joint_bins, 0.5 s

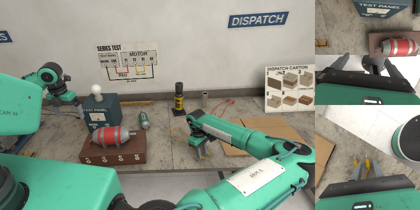R joints 83 56 -98 101 -98 92 -4, 542 -368 32, -17 -20 -97, -77 64 0, 33. L joints 81 50 -57 118 97 -115 68, 488 245 273, 0 0 -100, 0 -100 0, 110. Torso joints 553. Base. Camera -16 -287 720, 80 18 -57, 18 -98 -6

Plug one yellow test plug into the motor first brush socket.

123 127 127 126 125 123 131 76 128 128 128 128 128 128 128 255 128 128 128 128
